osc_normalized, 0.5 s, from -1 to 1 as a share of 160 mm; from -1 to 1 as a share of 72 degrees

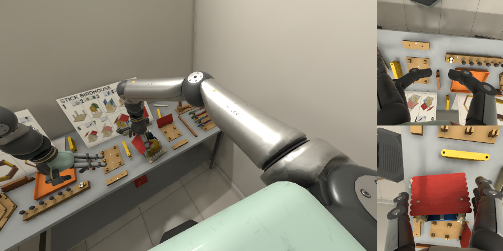R 613 40 97, -7 15 -99, 93 36 -1, 126, tips 0 -74 146, 23 74 147, 0 74 147, -23 74 147. L 493 292 163, 0 0 -100, -18 98 0, 28, tips 0 24 129, 23 -103 129, 0 -22 130, -23 -101 131. Base. Camera 129 -29 683, 62 -27 -74, -39 -92 0

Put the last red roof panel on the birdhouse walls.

[0.107, -0.167, 0.349, -0.056, -0.103, 0.154, -1.00, 0.000, 0.000, 0.000, 0.000, 0.000, 0.000, 0.000, 0.000, 0.000, 0.000, 0.000, 0.000, 0.000, 0.000, 0.000, 0.000, 0.000, 0.000, 0.56, 0.000, 0.000, 0.000, 0.000, 0.000, 0.000, 0.000, 0.000, 0.000, 0.000, 0.000, 0.000, 0.000, 0.000, 0.000]
